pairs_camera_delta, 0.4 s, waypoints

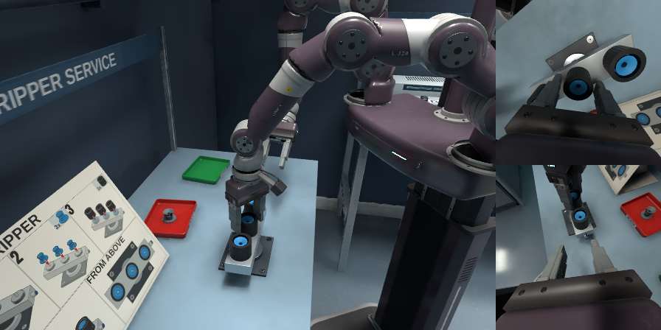R 70 -7 973, -26 92 -28, -94 -17 31, 47. L -1 137 839, 0 88 48, -77 31 -56, 62. Base. Camera 638, 0 -87 -49

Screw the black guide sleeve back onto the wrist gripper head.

R: position x=+0 y=+0 z=+0 rotation rx=+0.1 ry=+0.0 rz=+0.0 | L: position x=+2 y=-41 z=-37 rotation rx=+0.5 ry=-2.8 rz=+2.0 | base forward=+0 left=+0 turn_left=+0.0
